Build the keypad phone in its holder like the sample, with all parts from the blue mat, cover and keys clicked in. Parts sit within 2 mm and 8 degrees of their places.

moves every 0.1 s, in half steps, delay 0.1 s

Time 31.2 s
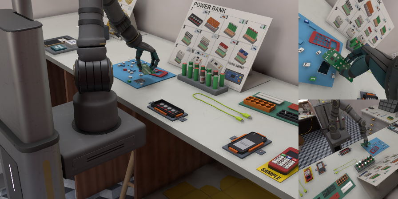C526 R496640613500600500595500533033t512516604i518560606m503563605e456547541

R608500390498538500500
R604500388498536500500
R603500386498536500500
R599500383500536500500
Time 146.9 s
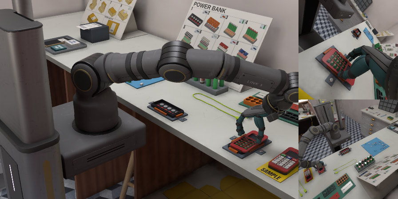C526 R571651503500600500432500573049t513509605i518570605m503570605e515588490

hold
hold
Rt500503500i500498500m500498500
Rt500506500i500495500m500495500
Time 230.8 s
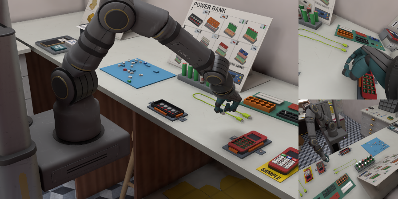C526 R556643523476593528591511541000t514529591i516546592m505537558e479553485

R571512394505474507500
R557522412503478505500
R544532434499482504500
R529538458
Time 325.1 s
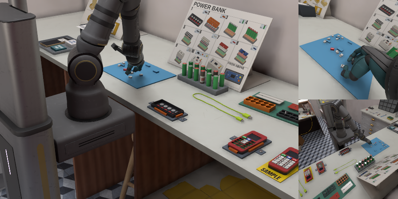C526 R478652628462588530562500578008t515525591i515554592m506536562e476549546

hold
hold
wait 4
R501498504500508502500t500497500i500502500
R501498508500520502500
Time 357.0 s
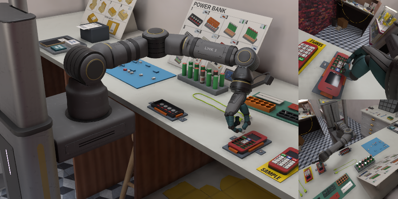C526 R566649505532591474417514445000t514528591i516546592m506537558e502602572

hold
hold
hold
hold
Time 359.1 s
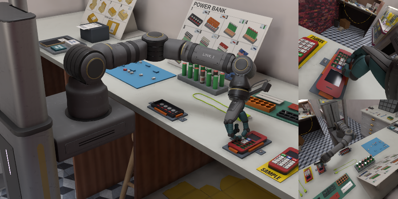C526 R566654505535589471420513442000t514528591i516546592m506537558e501606574

R501504504467502503500
R501504504475500504500
R502504502484500501500
hold
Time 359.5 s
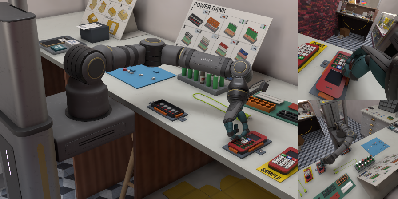C526 R566654505534583456419502442000t514528591i516546592m506537558e499612576

hold
hold
hold
hold
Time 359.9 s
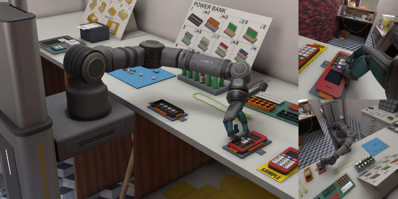C526 R566654505534581453419500441000t514528591i516546592m506537558e499614576

Rt500501500i500498499
Rt499500500i500499500
Rt500499500i500501500
Rt500498500i500502500
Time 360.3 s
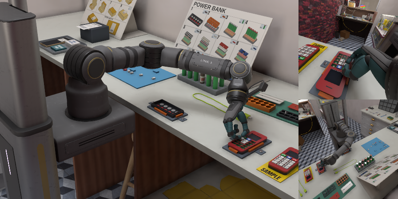C526 R566654505534581453419500441000t515528591i515546592m506537558e499614576

Rt500497500i500503500
hold
Rt500497501
Rt500497501
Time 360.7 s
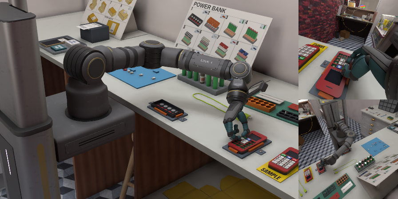C526 R566654505534581453419500441004t515526590i515549592m506537558e499614576

R500498500
Rt499497501
R502498500505500505500
R502496498516502511500
R502496498525502518500t499499500
R504494499531502521500
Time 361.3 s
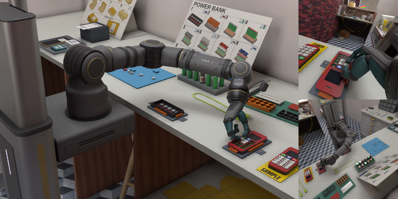C526 R566654505533583455419500442007t514524591i515549592m506537558e499613575

R503494496534502524500t500502500i499502500m500500501
R503494496534502524500t501504500m500500502
R503494496529502521500i500502499m500500503
R502496498520502514500
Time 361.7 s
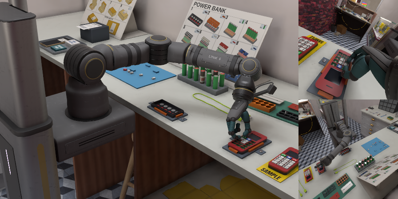C526 R566654505521593470418500443006t514525591i515551592m506536559e505607568

hold
Rm499500501
Rt500504499i500495500
hold
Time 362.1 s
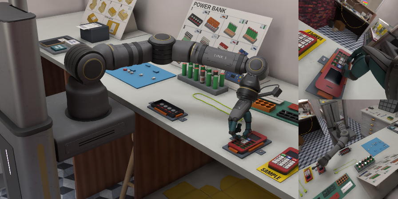C526 R566654505516596478418500443005t515527591i515552591m506536562e507604564

Rt500504499
Rt500503500i501495500
Ri501495500
R500500500t500503501
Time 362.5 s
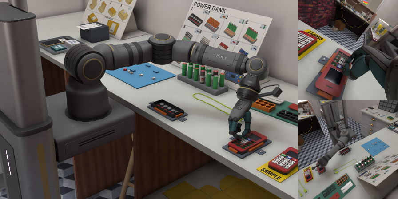C526 R566654505516596478418500443000t515531590i516547592m505536562e507604564

Rt500503500
Rt500504500
R500502500t500501499i500498499
Rt500502498i500496498m500500499
R500506500m500500498
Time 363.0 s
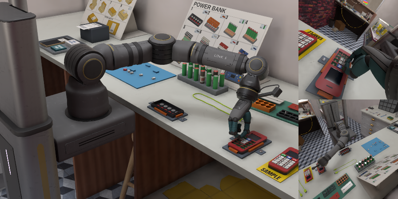C526 R566654505516596478418500443000t515534591i516544592m505536562e507604564

R500510500m500500497
R500514500
R500514500m500500498
R500516500t501505498i501495497
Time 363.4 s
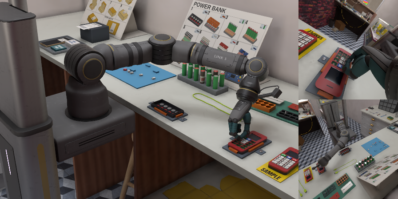C526 R566655505516596478418500443000t515533590i516542591m505536559e507605564

Rt501508497i501493496m500500498
Rm500500497
Ri501493496
Rm500500497
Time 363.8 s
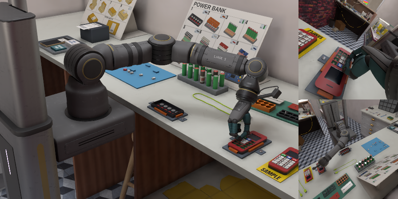C526 R566655505516596478418500443000t515534589i518541590m505536557e507605564

hold
R500512500m500501498
R500508500
R500500500
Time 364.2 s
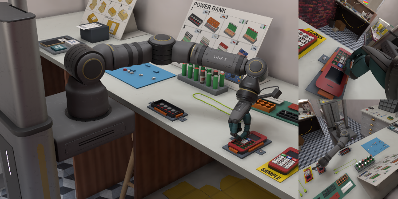C526 R566655505516596477418500443000t515534589i517541590m505537554e507605564

R500494500t501506498i501495497e498502502
R500488502t501500500i500502499m500500503e497504504
R496480511500494500500t500493501i498509500m500498505e489496518
R491472529498484500500t500491502i498511501m500499505e477488541
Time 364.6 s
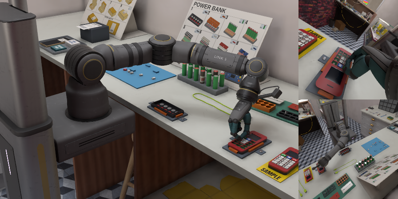C526 R566655505516596478418500443000t514534589i516542591m505537554e507605564

R484470558498468498500t500492501e453482575
R474472591496452497500m500500502e419482608
R467478624496434497500i500502500m500500502e385482629
R457486649496420497500e354484633
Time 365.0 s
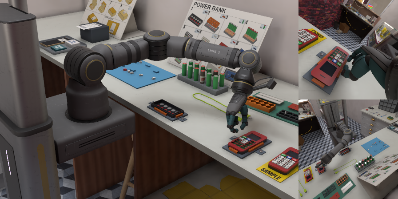C526 R565650512519596480426501433007t515526590i515553592m505536559e501603573

R452492664497410495500m500500502
R447496670497406495500m500500502
R445498669497404495500
R443500667499404496500m500501501e323478549
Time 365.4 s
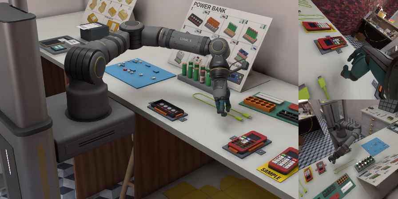C526 R558649536529595489462501407008t515525590i515554592m505536561e478600593

R442500665499404496500e331472526
R440500660501404494500e339468507
R437500656501404494500
R434500651503404494500
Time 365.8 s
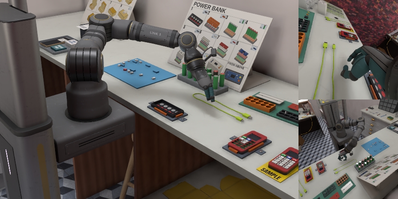C526 R550648563534594505513500401008t515525590i515554592m505537562e451596599

R431500644503404496500
R428500638503404496500
R425500633505404497500
R422500627505404497500
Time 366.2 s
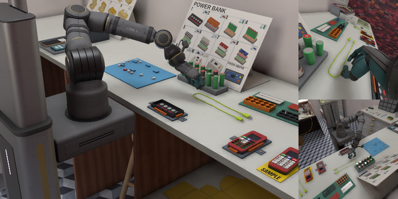C526 R539648586529593522561500421008t515525590i515554592m505537562e431587594

R418500622507404497500
R416502616507404497500
R411504609506404499500
R407500604506404499500
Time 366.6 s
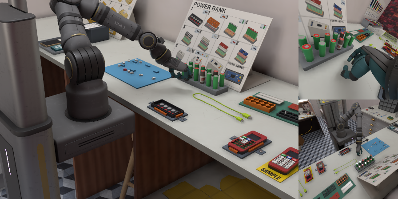C526 R526649606515592536592500461008t515525590i515554592m505537562e429566582

R405492604508402499500
R403482603511402498500
R401476603512400500500
R397480596512400502500
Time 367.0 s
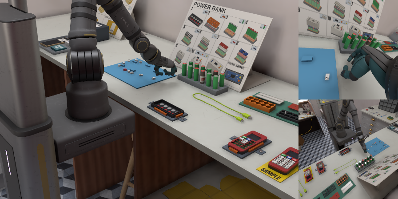C526 R511651622495591540599501511008t515525590i515554592m505537562e451549564

R392486589510400504500
R387492582507402505500
R388498576505404507500
R389508570505408509500
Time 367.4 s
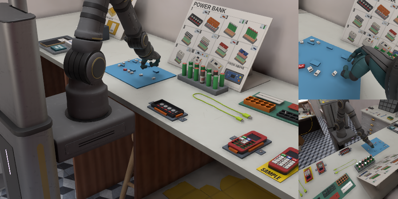C526 R493649636474590535580499560008t515525590i515554592m505537562e464548557

R404510561505418509500
R424512552505434507500
R453508541507454505500e643606471
R477506527506474503500
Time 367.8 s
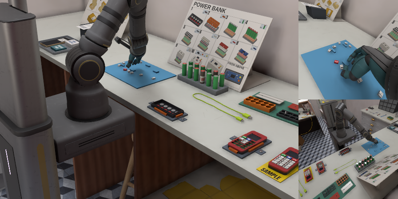C526 R475651645458588519544502590008t515525590i515554592m505537562e485557555

R491508515504486503500
hold
hold
hold
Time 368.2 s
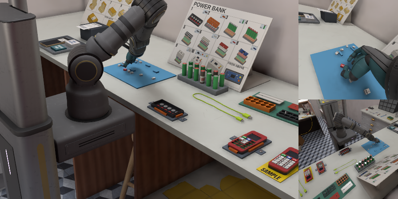C526 R472652649454588516533500594008t515525590i515554592m505537562e498568552

hold
hold
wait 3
R497506504500502500500
R495510507
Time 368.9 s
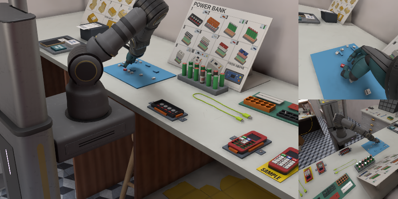C526 R472652649454587516533500595008t515525590i515554592m505537562e498568552

R490516509
R492516509
R495516505
R497514504
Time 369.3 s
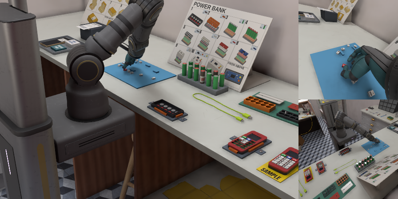C526 R471655650454587516533500594008t515525590i515554592m505537562e494566557

R500512500
hold
hold
hold
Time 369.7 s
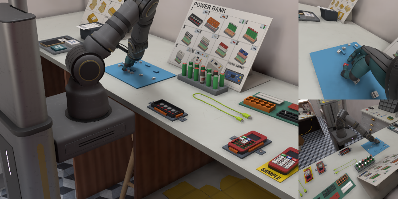C526 R470657651454587516533500594008t515525590i515554592m505537562e491564560

hold
Rt500502500i500497500
Rt500505500i500495500
hold
Ri501495500
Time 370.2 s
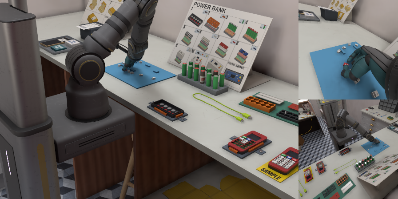C526 R470657651454587516533500594005t515526590i515552592m505537562e491564560

Ri501495500
Rt500502500i501495500
Rt499500500
R500500500t500501499i500498498m500500499
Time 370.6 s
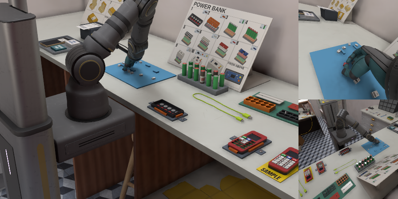C526 R470657651454587516533500594000t515529591i516547593m505537562e491564560

Rm500500498
Rt500503498i500497498m500500497
hold
Rm500500498
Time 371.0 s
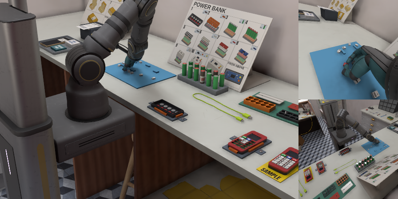C526 R470657651454587516533500594000t514529591i516546592m505537560e491564560

Rt501503499m500500498
hold
hold
R502496498
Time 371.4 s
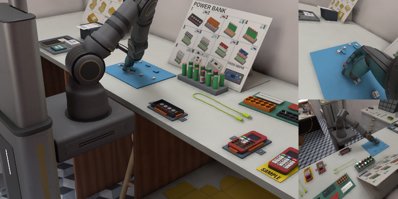C526 R470657651454587516533500594000t515529591i515546592m505537558e491564560

R502492498
R500488498
R502484498
R507478495500504500500
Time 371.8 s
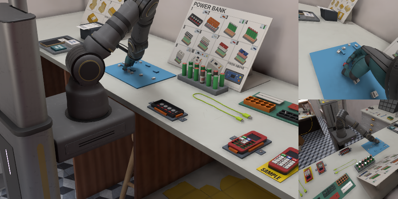C526 R470656651454587516533500594000t515529591i515546592m505537558e491564559

R516474487500512500500
R533472473498524500500
R551476460498538502500
R572482443496554501500
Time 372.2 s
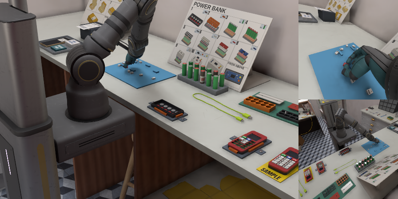C526 R472653649455588518538500593000t515529591i515546592m505537557e489561557

R591486432493566503500
R600490426493574503500
R605492420491576507500
R605496418490576509500
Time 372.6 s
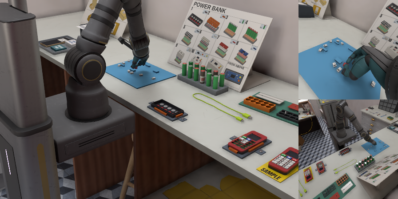C526 R484651640461588528564504577000t515529591i515546592m505537557e474551556

R604498414490576510500
R602500412490576512500
R599500409491576515500
R597500409491576517500
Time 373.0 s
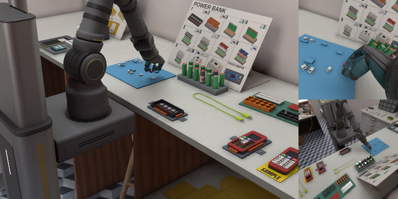C526 R500651628470587538589511545000t515529591i515546592m505537557e466547554

R593500406493578517500
R591500404495578515500
R590500402498578514500
R588502399500576514500
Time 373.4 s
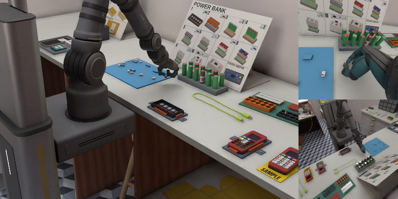C526 R515650614480586546598520506000t515529591i515546592m505537557e462546554

R586502397500576512500
R583502394500578510500
R579502394499578508500
R575502391497580504500
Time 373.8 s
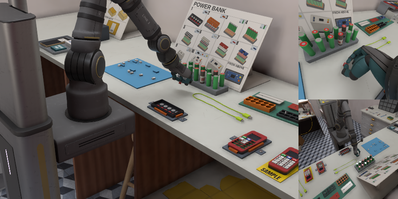C526 R528650599493585552590527467000t515529591i515546592m505537557e460546556

R574502389498580502500
R570502386496580501500
R566500385494580499500e508534562
R562500383492582499500e515542565
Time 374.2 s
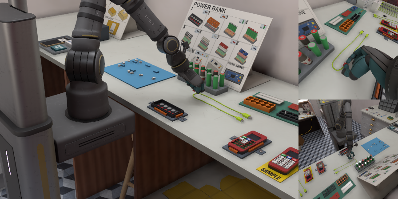C526 R540651582513585550568529433000t515529591i515546592m505537557e459550564

R561500380490582498500e523550567
R559500378490582498500
R557500378488582500500
R556500376488582500500
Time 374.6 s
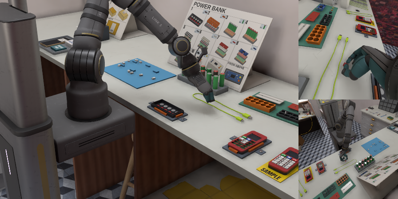C526 R550651563533587537533526409000t515529591i515546592m505537557e462556573

R554500375488582502500
R550500373487582504500
R550500371489582504500
R548500370491582505500
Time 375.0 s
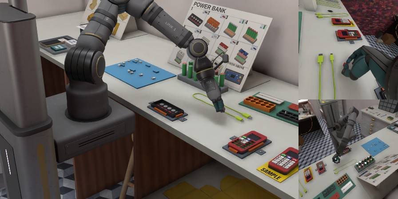C526 R559651543544589514490520403000t515529591i515546592m505537557e472567581

R547502368493582505500
R547502368495580505500
R544502370495578505500
R541502379497570504500
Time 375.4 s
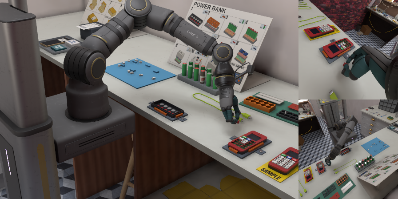C526 R567651522542590491449516415000t515529591i515546592m505537557e490579577

R534502394500562502500
R526506419500546500500
R518508444500532500500
R509510469500518500500
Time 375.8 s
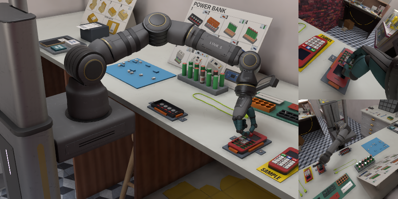C526 R572651504535591476422514438000t515529591i515546592m505537557e505589564

R505508485
hold
hold
hold
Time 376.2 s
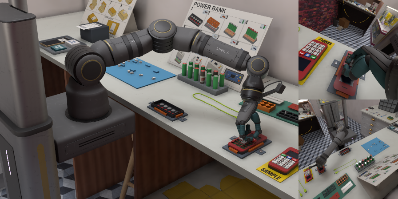C526 R573653500532591474418513445000t515529591i515546592m505537557e508592559

hold
R502498502
R501498504
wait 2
R500498502
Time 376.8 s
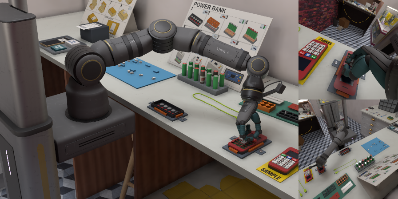C526 R574653501533591474418514445000t515529591i515546592m505537557e508592559

hold
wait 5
R498502498500490500500
R498504498500480500500
R498506500500480500500
